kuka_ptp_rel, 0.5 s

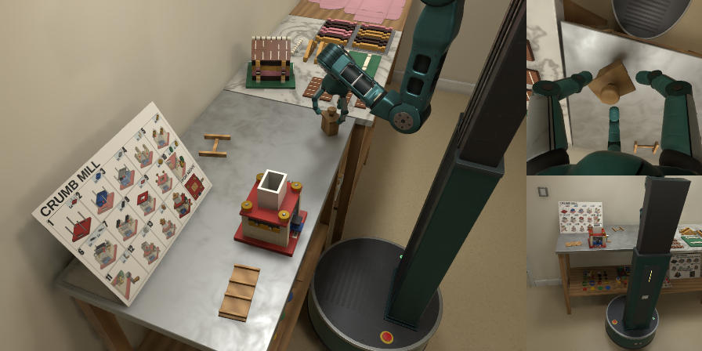R joints 14 -8 124 -45 -109 -104, 302 -135 945, 4 -4 -100, 28 96 -3, 73, tips 0 -45 152, 39 22 153, -39 22 152. Torso joints 798. Base. Camera 89 965 1700, 28 -67 -69, -92 -39 0

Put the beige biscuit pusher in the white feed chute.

PTP_REL {A1 -0.01, A2 -0.62, A3 -2.46, A4 0.66, A5 2.20, A6 2.26}
GRIP(69.9)
SET_thumb({thumb_x 0.0, thumb_y 3.2, thumb_z 0.0})
SET_index({index_x -3.4, index_y -1.1, index_z -0.1})
SET_middle({middle_x 2.3, middle_y -1.0, middle_z 0.0})
